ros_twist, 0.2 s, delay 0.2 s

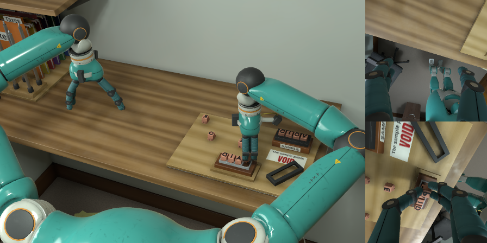R 485 -200 965, -4 1 -100, -99 -16 4, 11, tips 0 -15 145, 12 11 146, -12 14 147. L 489 224 1106, 0 0 -100, 0 -100 0, 126, tips 0 75 145, 12 -74 147, -12 -74 147. Camera -449 -288 1867, 74 21 -64, 20 -98 -9

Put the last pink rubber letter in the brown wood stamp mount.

right_twist: {linear: {x: 0.000, y: 0.000, z: -0.032}, angular: {x: 0.00, y: 0.02, z: 0.03}}
right_gripper: {position: 0.000}
right_thumb: {thumb_x: 0.000, thumb_y: 0.000, thumb_z: 0.000}
right_index: {index_x: 0.000, index_y: 0.000, index_z: 0.000}
right_middle: {middle_x: 0.000, middle_y: 0.000, middle_z: 0.000}
left_twist: {linear: {x: 0.000, y: 0.000, z: 0.000}, angular: {x: 0.00, y: 0.00, z: 0.00}}
left_gripper: {position: 0.126}
left_thumb: {thumb_x: 0.000, thumb_y: 0.000, thumb_z: 0.000}
left_index: {index_x: 0.000, index_y: 0.000, index_z: 0.000}
left_middle: {middle_x: 0.000, middle_y: 0.000, middle_z: 0.000}
